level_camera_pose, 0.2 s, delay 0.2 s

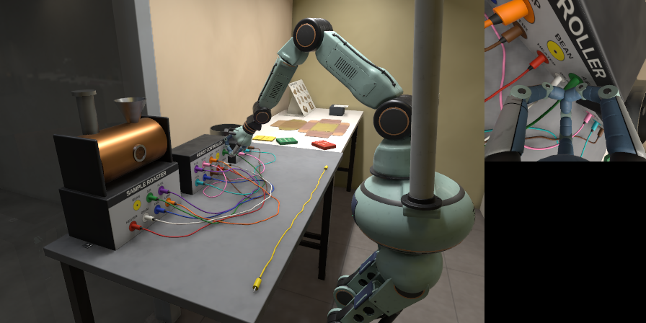R -61 438 1332, -54 78 32, 10 -32 94, 1, tips 0 -9 133, 6 3 129, -7 6 133. Base. Camera 534, 0 34 94, 100 1 0
R485609583446578532510468594001t500500500i500500500m500500500 B500500500

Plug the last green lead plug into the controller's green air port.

R485609582445577532511468594000t500508495i496498498m510494493 B501500500
